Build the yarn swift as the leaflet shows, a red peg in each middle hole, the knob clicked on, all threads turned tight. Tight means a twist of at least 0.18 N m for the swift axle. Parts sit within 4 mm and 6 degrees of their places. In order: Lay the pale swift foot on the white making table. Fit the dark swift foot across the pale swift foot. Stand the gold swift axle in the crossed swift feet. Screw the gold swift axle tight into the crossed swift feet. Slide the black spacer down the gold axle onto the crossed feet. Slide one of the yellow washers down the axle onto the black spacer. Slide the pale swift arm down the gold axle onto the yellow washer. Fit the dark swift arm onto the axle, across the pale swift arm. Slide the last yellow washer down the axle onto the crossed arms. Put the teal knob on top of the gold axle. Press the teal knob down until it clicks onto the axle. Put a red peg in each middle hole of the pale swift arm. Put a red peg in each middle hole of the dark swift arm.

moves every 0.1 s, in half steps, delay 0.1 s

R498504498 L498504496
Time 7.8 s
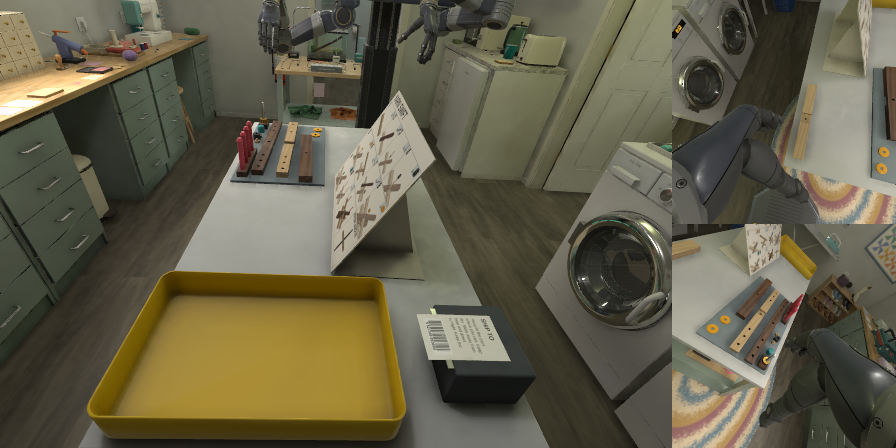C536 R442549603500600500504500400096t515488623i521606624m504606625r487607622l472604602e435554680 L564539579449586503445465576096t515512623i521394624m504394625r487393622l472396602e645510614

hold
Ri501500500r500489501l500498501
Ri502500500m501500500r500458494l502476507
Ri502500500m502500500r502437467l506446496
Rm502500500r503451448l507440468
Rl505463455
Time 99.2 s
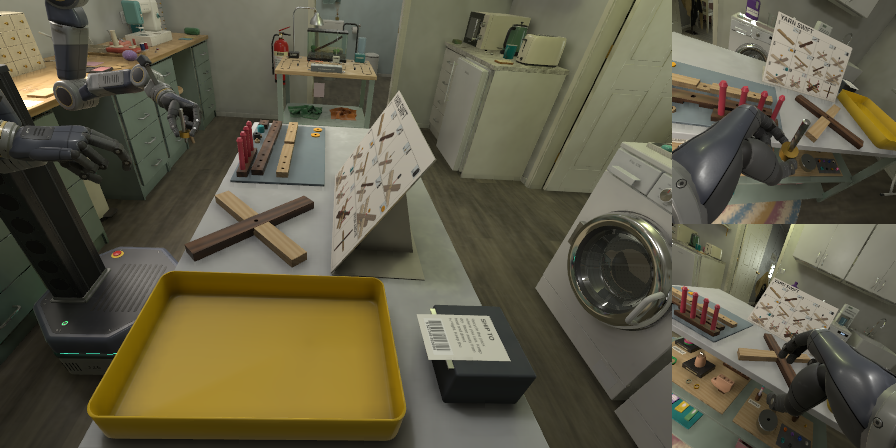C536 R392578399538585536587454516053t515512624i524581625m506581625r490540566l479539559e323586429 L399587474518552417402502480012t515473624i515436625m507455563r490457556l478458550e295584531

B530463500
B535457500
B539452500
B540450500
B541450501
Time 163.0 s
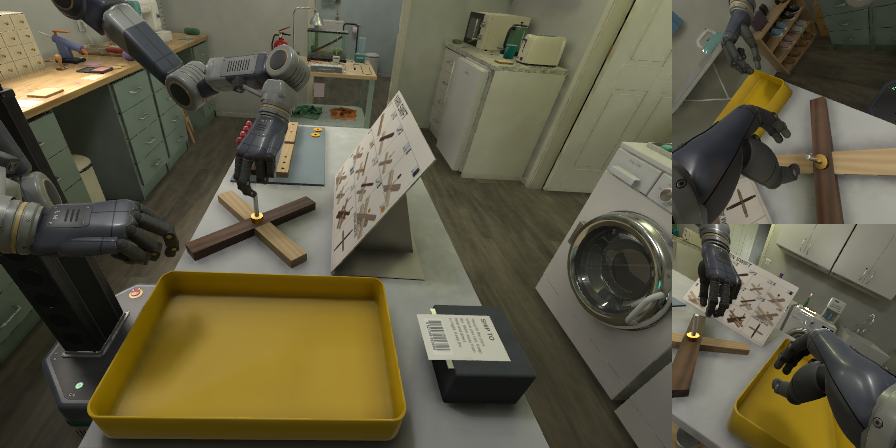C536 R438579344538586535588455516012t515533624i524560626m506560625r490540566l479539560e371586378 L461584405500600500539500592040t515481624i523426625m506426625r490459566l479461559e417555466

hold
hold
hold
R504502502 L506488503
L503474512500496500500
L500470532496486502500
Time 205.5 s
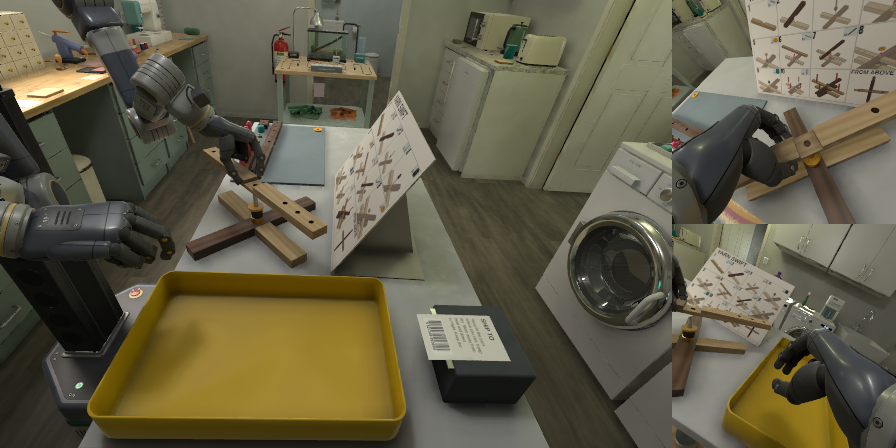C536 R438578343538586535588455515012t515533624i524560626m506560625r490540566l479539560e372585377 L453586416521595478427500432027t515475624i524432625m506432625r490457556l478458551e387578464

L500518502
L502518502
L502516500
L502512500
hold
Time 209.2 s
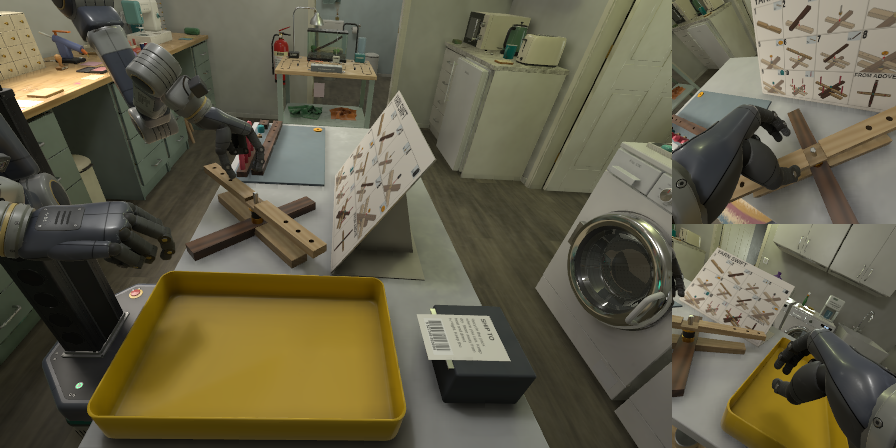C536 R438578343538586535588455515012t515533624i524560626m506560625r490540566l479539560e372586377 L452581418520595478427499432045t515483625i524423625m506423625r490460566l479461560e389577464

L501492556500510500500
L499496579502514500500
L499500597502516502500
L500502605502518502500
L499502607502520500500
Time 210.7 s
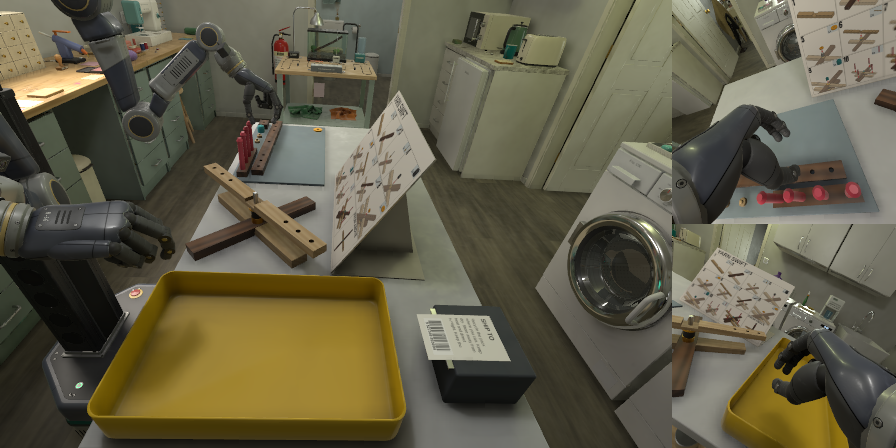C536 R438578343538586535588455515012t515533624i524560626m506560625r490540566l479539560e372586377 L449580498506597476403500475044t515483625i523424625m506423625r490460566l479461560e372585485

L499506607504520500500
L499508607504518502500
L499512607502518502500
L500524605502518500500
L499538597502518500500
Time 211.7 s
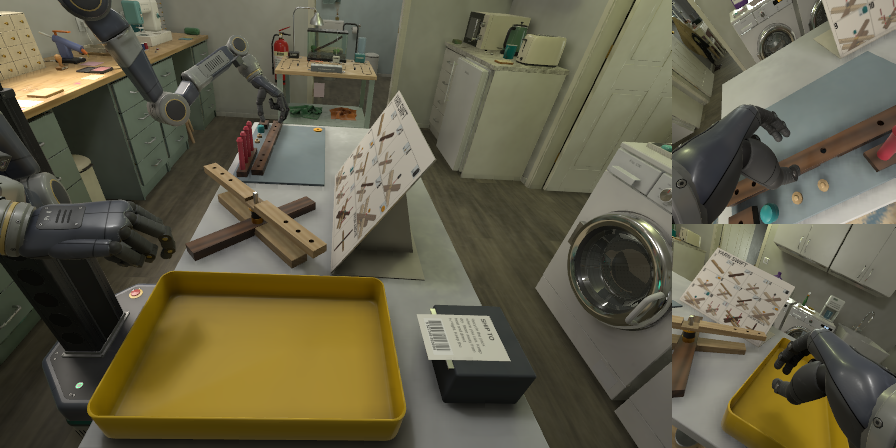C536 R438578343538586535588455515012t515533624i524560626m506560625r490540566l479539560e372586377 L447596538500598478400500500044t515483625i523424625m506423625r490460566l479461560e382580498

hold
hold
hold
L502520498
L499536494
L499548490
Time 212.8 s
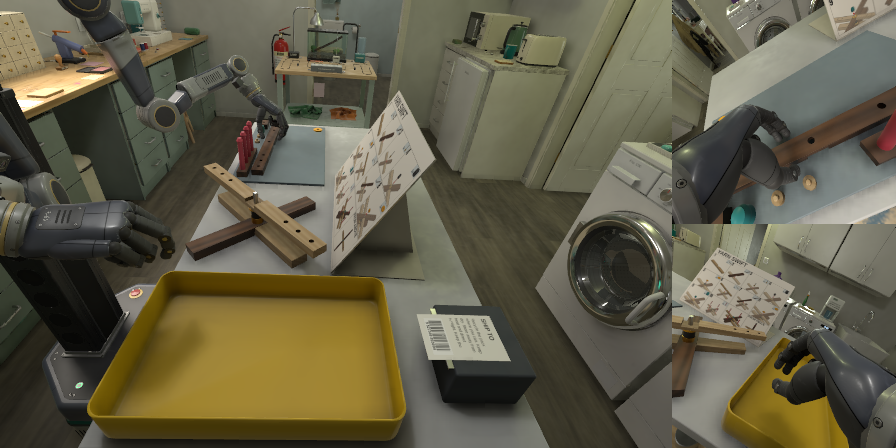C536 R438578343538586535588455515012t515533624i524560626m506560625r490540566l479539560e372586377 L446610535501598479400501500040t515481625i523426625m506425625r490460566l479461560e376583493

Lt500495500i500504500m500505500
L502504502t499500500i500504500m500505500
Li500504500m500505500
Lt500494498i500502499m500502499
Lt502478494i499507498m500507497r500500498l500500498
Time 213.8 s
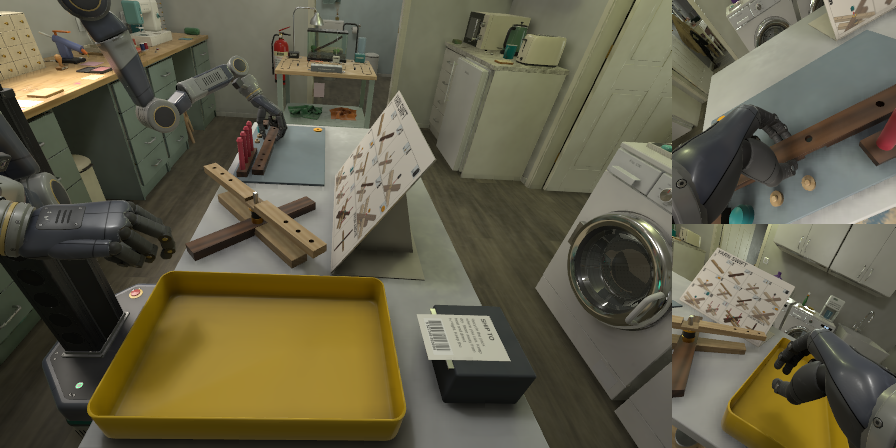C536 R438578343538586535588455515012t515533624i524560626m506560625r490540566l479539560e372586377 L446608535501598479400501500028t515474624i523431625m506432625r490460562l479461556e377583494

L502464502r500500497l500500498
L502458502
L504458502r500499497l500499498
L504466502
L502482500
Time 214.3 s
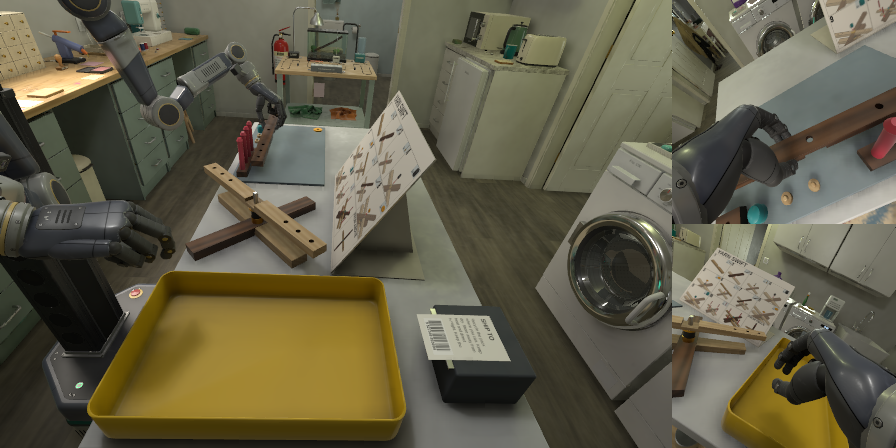C536 R438578343538586535588455515012t515533624i524560626m506560625r490540566l479539560e372586377 L446597535501598479400501500028t516474624i523432625m507432625r491459558l479460553e380581496

Lr499499499l500499498
hold
hold
L504486502r500499499
L504464502
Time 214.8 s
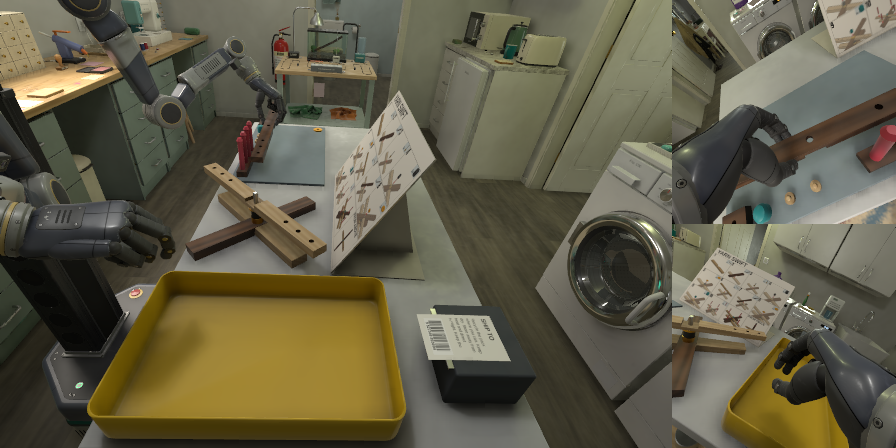C536 R438578343538586535588455515012t515533624i524560626m506560625r490540566l479539560e372586377 L446595535501598479400500500028t516474624i523432625m507432625r490458557l478459551e381581497

L505440495500502500500
L506424485498504502500
L510418463498508502500
L515424438498512500500
L518444415498516500500
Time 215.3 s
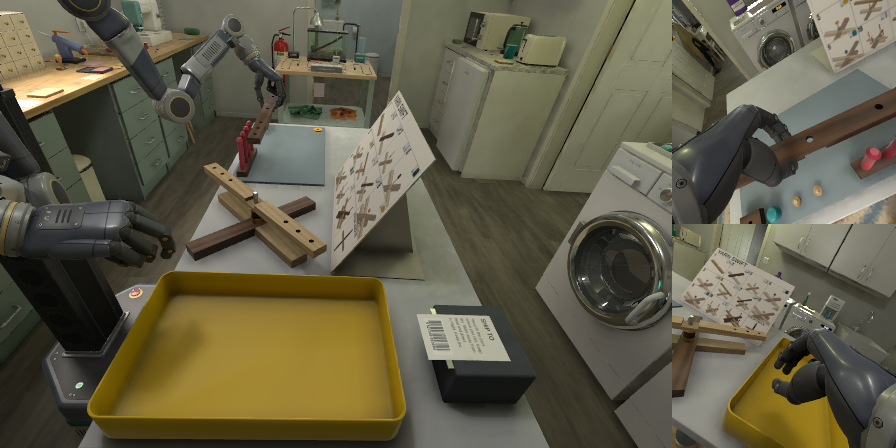C536 R438578343538586535588455515012t515533624i524560626m506560625r490540566l479539560e372586377 L447576529499598479400500504028t516474624i523432625m507432625r490458556l478459551e389577500

L521466403498520500500
L522484395496522502500
L522494393496522502500
L524500394496520500500
L524502394496520500500
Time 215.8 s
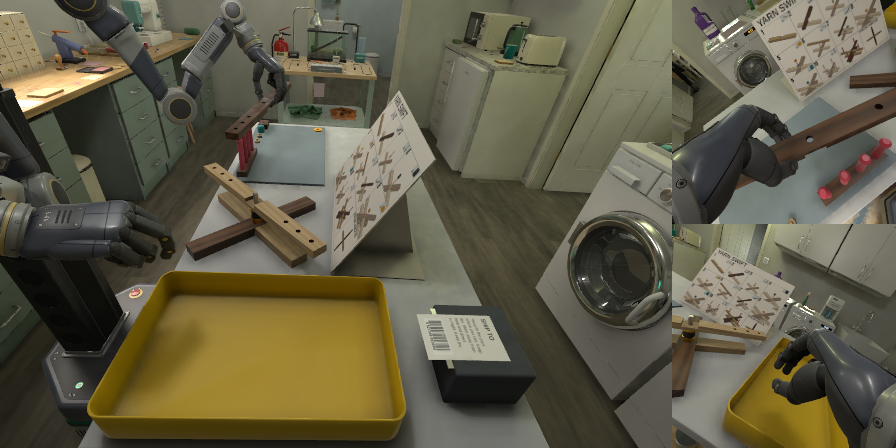C536 R438578343538586535588455515012t515533624i524560626m506560625r490540566l479539560e372586377 L452569502494598479403499523027t516474624i523432625m507432625r490458556l478459551e391578494

L522502395496522500500
L522500393498522500500
L524502392498520500500
L524502392496520500500
L524502394496522500500
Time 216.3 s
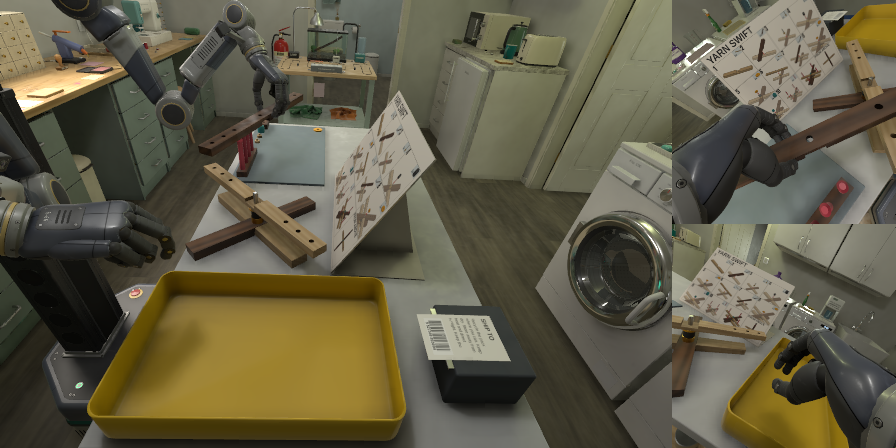C536 R438578343538586535588455515012t515533624i524560626m506560625r490540566l479539560e372586377 L457569472490597479409499541027t516474624i523432625m507432625r490458556l478459551e393577487

L524502394496522500500
L522502393496522500500
L522502393496520500500
L524504392498520500500
L524510394498520500500
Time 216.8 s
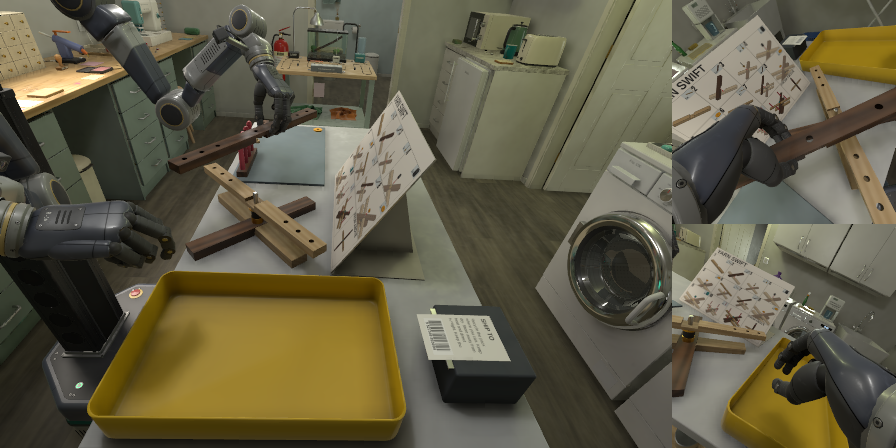C536 R438578343538586535588455515012t515533624i524560626m506560625r490540566l479539560e372586377 L461569443484597479419499559027t516474624i523432625m507432625r490458556l478459551e400573480

L522524399498520500500
L521540405496520500500
L516558428496514500500
L513570454498510500500
L508566479
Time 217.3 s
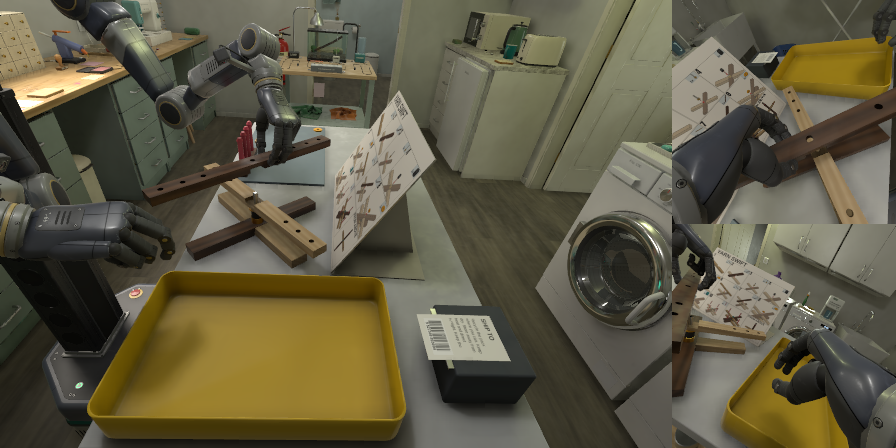C536 R438578343538586535588455515012t515533624i524560626m506560625r490540566l479539560e372586377 L465579418480596481430499572027t516474624i523432625m507432625r490458556l478459551e402572474

L505548495
L504526502
hold
hold
hold
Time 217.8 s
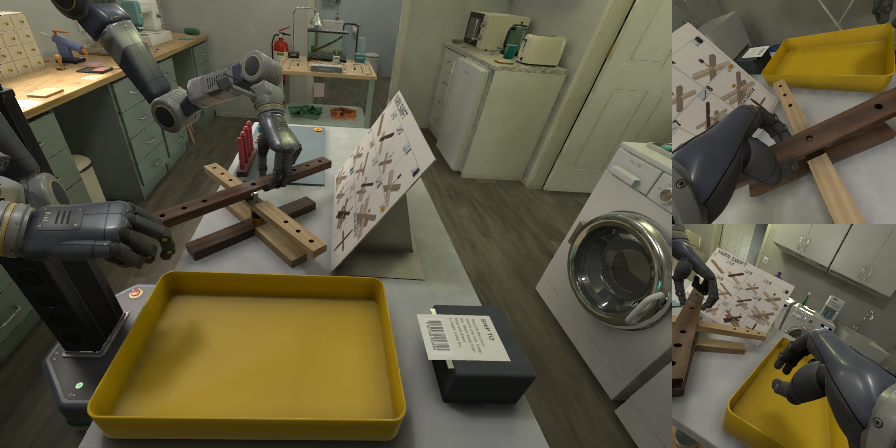C536 R438578343538586535588455515012t515533624i524560626m506560625r490540566l479539560e372586377 L465587417480596481431500572027t516474624i523432625m507432625r490458556l478459551e400573474

hold
L504504504
L506504503
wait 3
L504510502
L504520502498500500500
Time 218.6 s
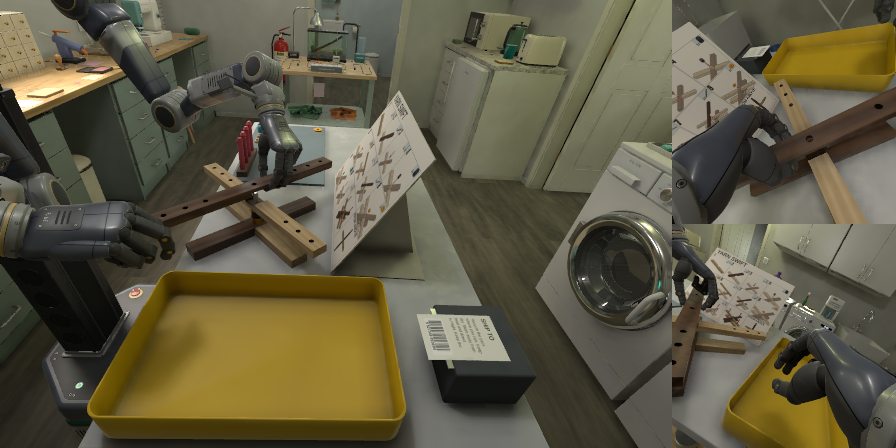C536 R438578343538586535588455515012t515533624i524560626m506560625r490540566l479539560e372586377 L466587417480596481431500572027t516474624i523432625m507432625r490458556l478459551e399573474

L504524502
L504522502
L506522499
L504526500
L504524502
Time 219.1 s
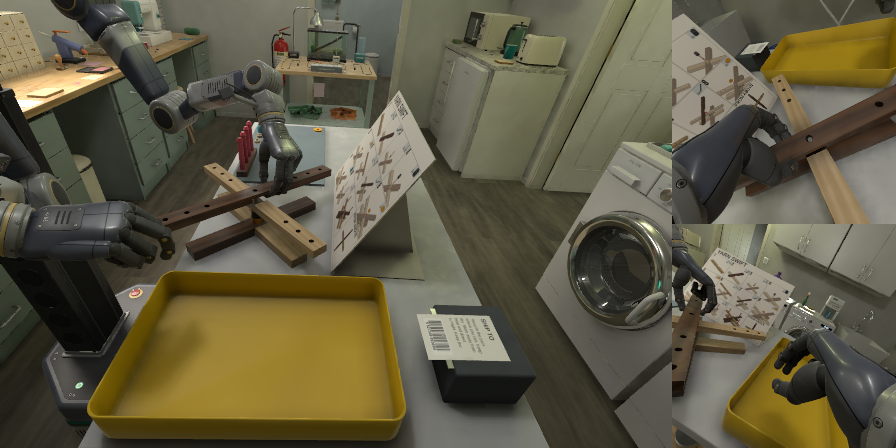C536 R438578343538586535588455515012t515533624i524560626m506560625r490540566l479539560e372586377 L466593417480596480431501572027t516474624i523431625m507432625r490458556l478459551e397575474

L504518502
L504516502
L504516500
hold
hold
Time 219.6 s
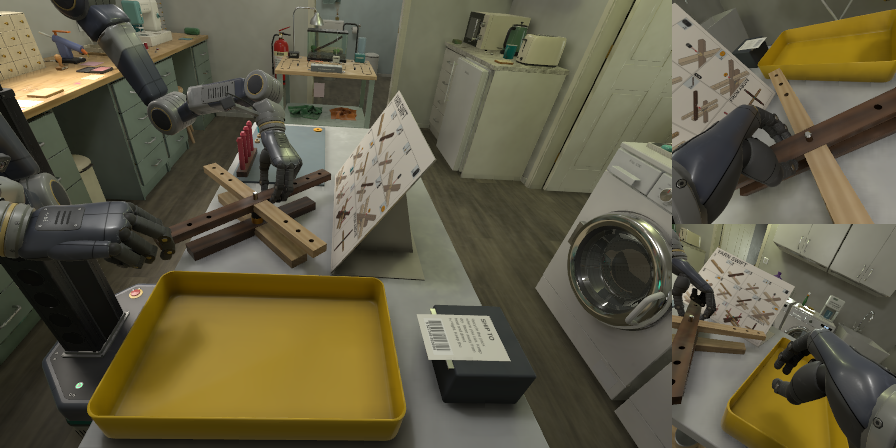C536 R438578343538586535588455515012t515533624i524560626m506560625r490540566l479539560e372586377 L466597417480596480431501572027t516474624i523432625m507432625r490458556l478459551e396575475

hold
L506502501500502500500
L506502501500504500500
L506502499500504500500
L504502500
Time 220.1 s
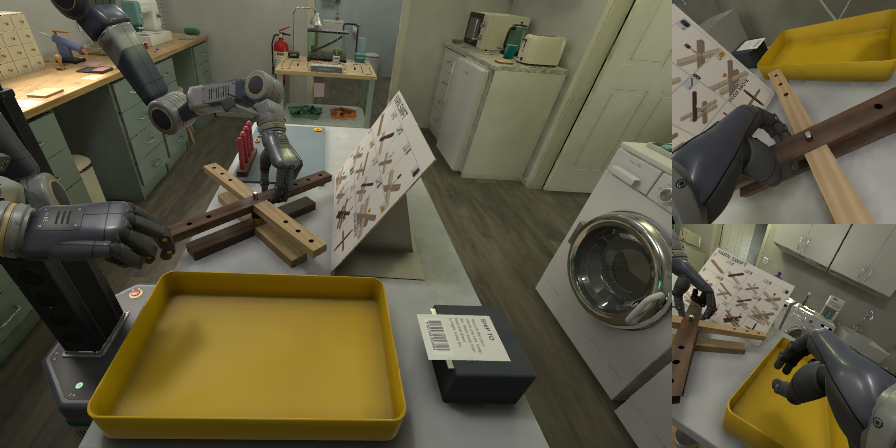C536 R438578343538586535588455515012t515533624i524560626m506560625r490540566l479539560e372586377 L466597417480596481432501574027t516474624i523432625m507432625r490458556l478459551e397575474

hold
hold
Lt502475492i499513497m499512496
L504502502t501491498i500505499m499504499
Lt500501500i500499500m500499500
Lt500502500i500498500m500498500
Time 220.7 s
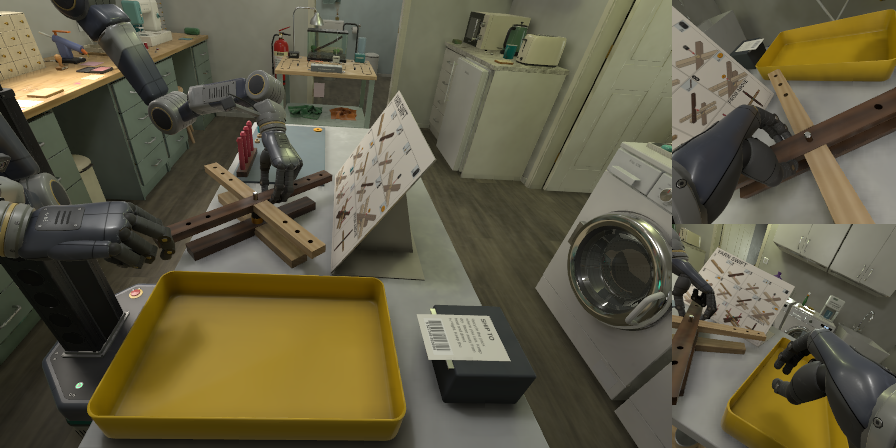C536 R438578343538586535588455515012t515533624i524560626m506560625r490540566l479539560e372586377 L466596417480596481433501574029t516476624i524431625m506431625r490458556l478459551e397575474

Lt500502500i500497500m501497500
Lt500503500i500496500m500496500
Lt500508500i500493500m500493500r500500503l500500503
L504502502t500506500i500496500m500496500r500501504l500501503
L506490501m500498500r500500505l501502506
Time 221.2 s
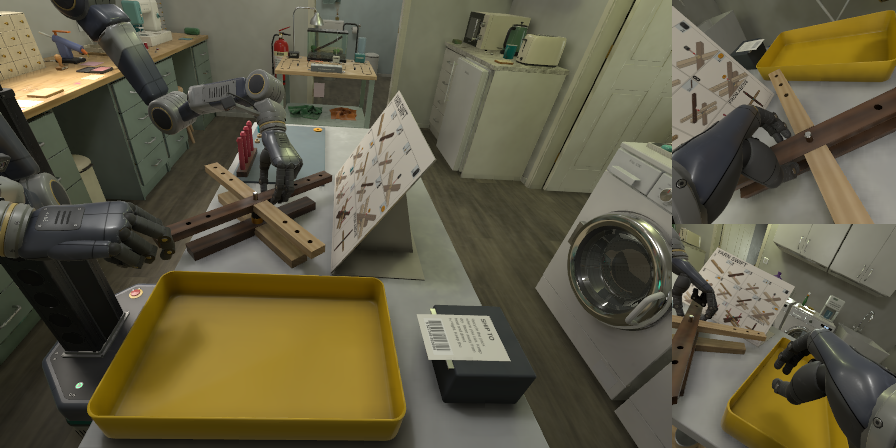C536 R438578343538586535588455515012t515533624i524560626m506560625r490540566l479539560e372586377 L466596417480596481433501574043t516482624i524424625m507424625r490458558l478459552e397575474

L506474501t499500500r500500504l500501504
L506456503r500500504l500500503
L508444503r500500502l500500502
L508450503r500500502
L506466503
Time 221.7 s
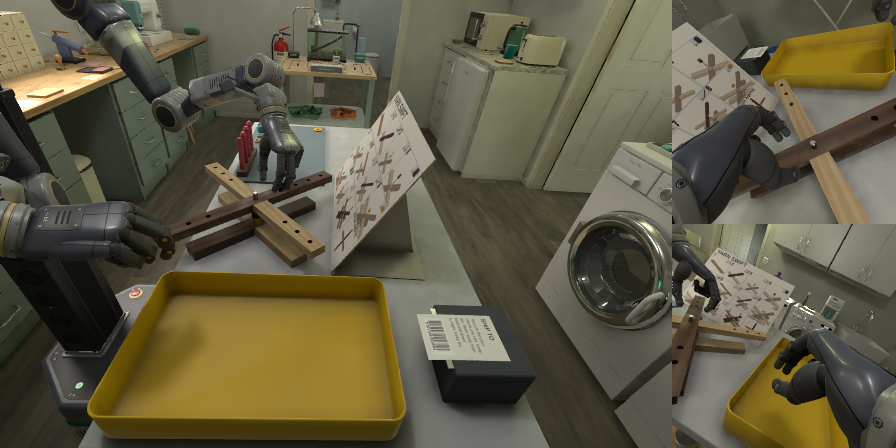C536 R438578343538586535588455515012t515533624i524560626m506560625r490540566l479539560e372586377 L467585417480596481433501574045t515483624i524423625m507424625r490458564l478460558e402572474

L504484502r500501501l501500501
L504496502r500501501
Ll500501501
Lr500501501
hold
Lt500503501i499495501m499504498
Lt500512501i497486501m498520487
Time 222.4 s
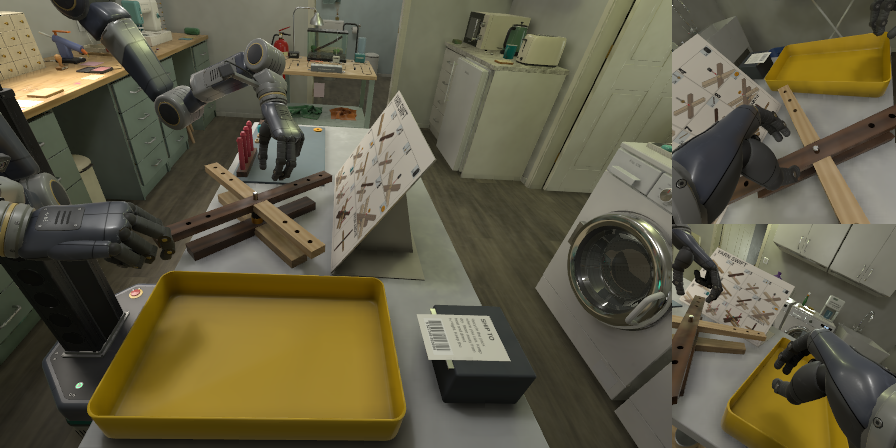C536 R438578343538586535588455515012t515533624i524560626m506560625r490540566l479539560e372586377 L467581417480596481433501574045t515484624i524423626m507424625r490460566l478461560e403571474

Lt500521500i494477500m499527472
Lt501524498i494478497m500526459
Li495486497m502512466
Lm500502483
Lm500501494
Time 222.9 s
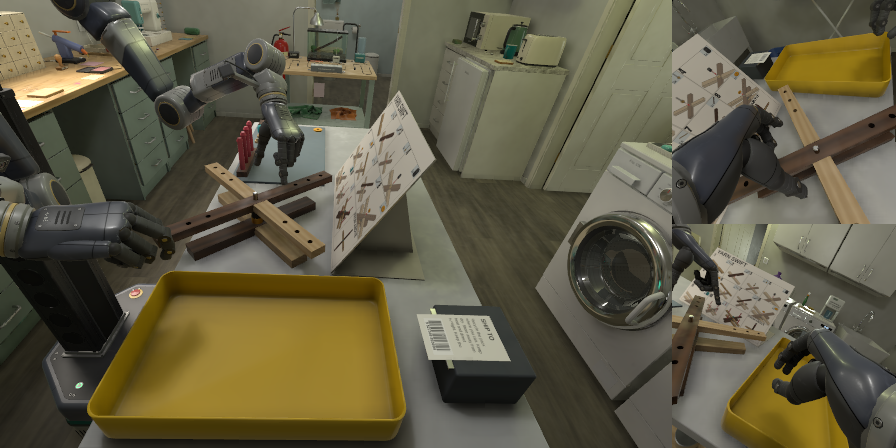C536 R438578343538586535588455515012t515533624i524560626m506560625r490540566l479539560e372586377 L467581417480596481433501574069t515511623i516396624m506456579r490460566l478461560e403571474

Lm500501496
L504504504t499497501i499509502
L506506517500496500500t499489501i499517500
L508508535502492500500i500516497
L511510561502484500500t500489500i500511491
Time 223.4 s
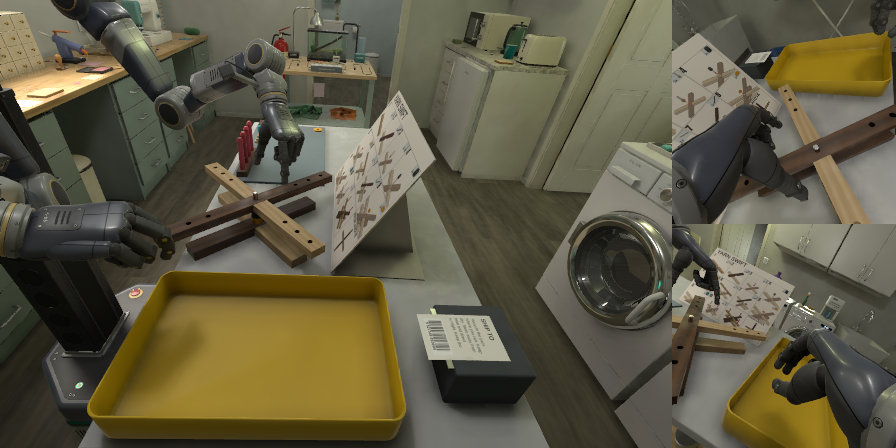C536 R438578343538586535588455515012t515533624i524560626m506560625r490540566l479539560e372586377 L467582420480596481431500572056t515504625i515408625m506457574r490460566l478461560e402572475

L514512583502478500500t500491495i501512484
L516514599504476500500t500489489
L517514607504474502500t501488483i501503492
L517516609504472502500t501492488i501501498
L517516609504472500500t500495499i501506498m500500499r500500499l501500499
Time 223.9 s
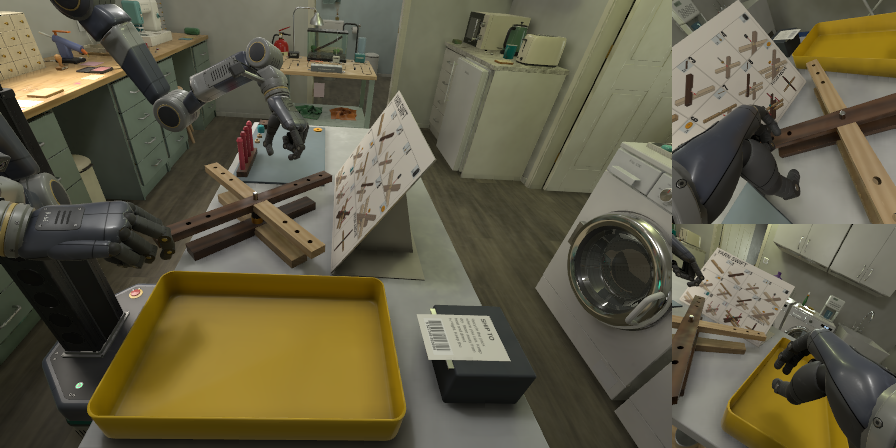C536 R438578343538586535588455515012t515533624i524560626m506560625r490540566l479539560e372586377 L470584444485597480417499556031t516486611i516422608m506457574r490460566l478461560e396576482

L517516609506474499500t500500499i500501500m500500501r499500500l501500500
L517514609506474499500t500496498i500504499m500500499r500500499
L517516609504472502500t501488494i501509497m500500497r500499498l500499498
L517516607504472502500t500501499i500499500m501500500r500500501l500499500
L517516607506472499500t500504499i499494501m500500502l500500501
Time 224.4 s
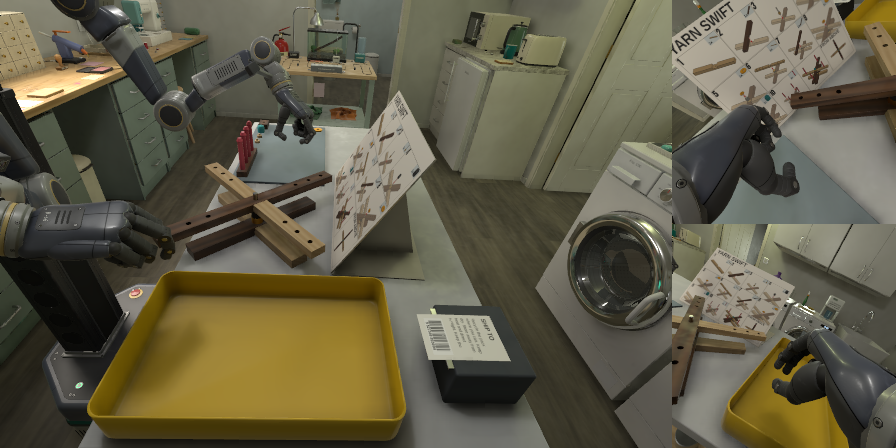C536 R438578343538586535588455515012t515533624i524560626m506560625r490540566l479539560e372586377 L474588474490598480405497532018t516477606i517431605m506457572r490459564l479461558e393577488

L517516609506472499500t500506500i499493502
L515516609504472500500
L517514609504474500500
L517514609506474499500
L517516609506472499500
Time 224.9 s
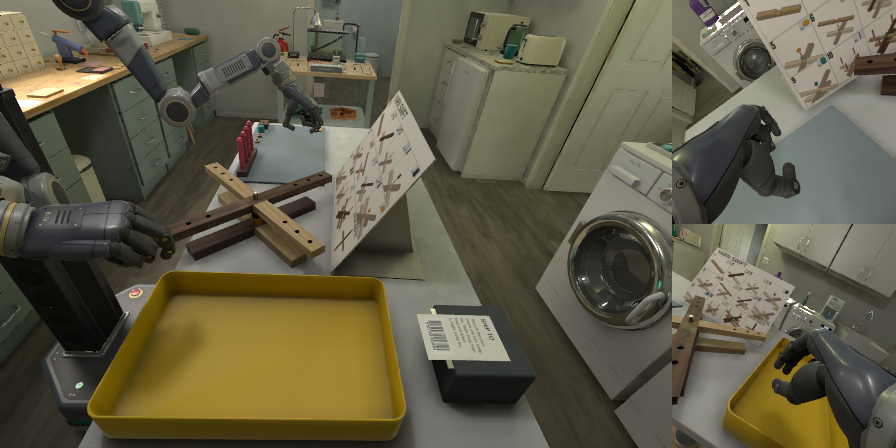C536 R438578343538586535588455515012t515533624i524560626m506560625r490540566l479539560e372586377 L477591503496598482400497507027t516483606i516424607m506457575r490460566l479461560e394576493

L517516609506472499500
L517514607504472500500
L517516607504472500500
L517516609506472499500
L517516609506472499500
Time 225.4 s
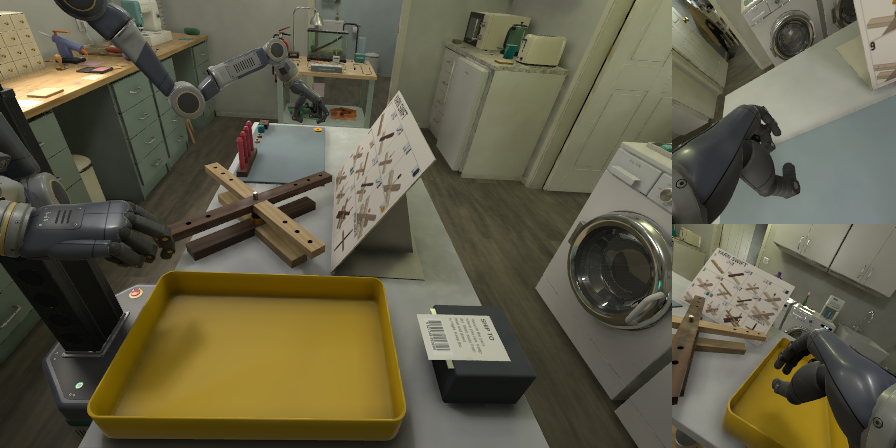C536 R438578343538586535588455515012t515533624i524560626m506560625r490540566l479539560e372586377 L481594532500599486402497481027t516483606i516424607m506457575r490460566l479461560e398571501

L517516609506472499500
L517518609506472499500
L519520607504472500500
L518526599504474500500
L516530587504478500500
